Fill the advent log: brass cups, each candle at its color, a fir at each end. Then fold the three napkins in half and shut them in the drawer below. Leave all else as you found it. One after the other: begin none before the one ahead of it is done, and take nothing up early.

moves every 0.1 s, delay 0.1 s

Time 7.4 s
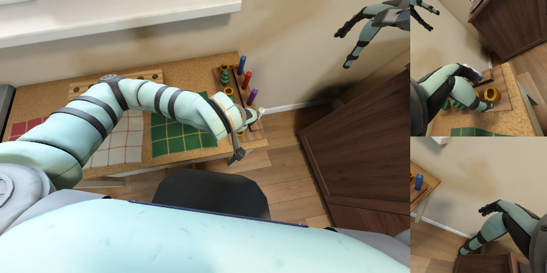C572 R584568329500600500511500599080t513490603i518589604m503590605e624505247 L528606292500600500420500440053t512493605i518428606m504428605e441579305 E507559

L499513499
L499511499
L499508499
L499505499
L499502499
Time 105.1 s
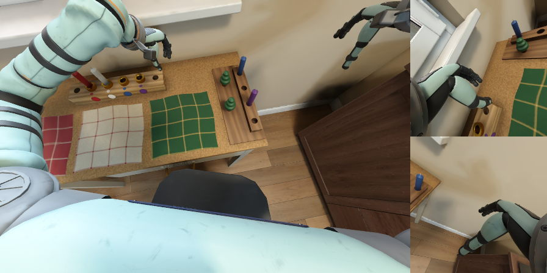C571 R584569329500600500512500599080t513490603i518589604m503590605e624505247 L470585340500600500460500408039t513486604i517435605m503435605e395566291 E507559

L544498508500511500500e539509521
L544498509500509499500
L543498510501506499500
L543498510501505499500
L543498510500504499500
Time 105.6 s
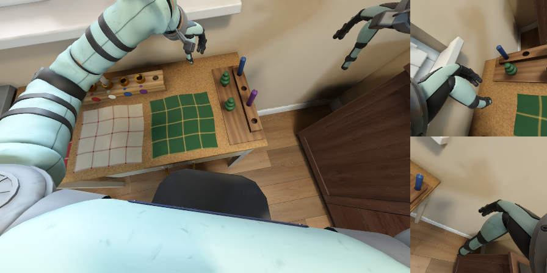C571 R584569329500600500512500599080t513490603i518589604m503590605e624505247 L494585345499600499444499417039t513486604i517435605m503435605e416569304 E507559

L543498511500504499500
L542498511501504499500
L542498511501504499500
L541500510501504499500
L534507508
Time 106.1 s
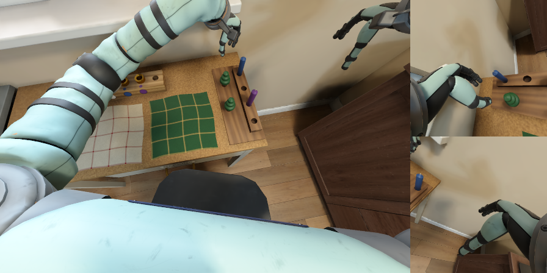C571 R584569329500600500512500599080t513490603i518589604m503590605e624505247 L519585352499600499437499422039t513486604i517435605m503435605e439566310 E507559

L526515506500501499500
L516518504
L507519502
L501515500
L499508500
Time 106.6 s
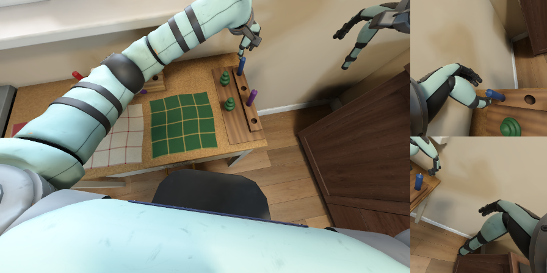C571 R584569329500600500512500599080t513490603i518589604m503590605e624505247 L532593355499600499435499424039t513486604i517435605m503435605e451568309 E507559

hold
hold
L498499499
hold
hold
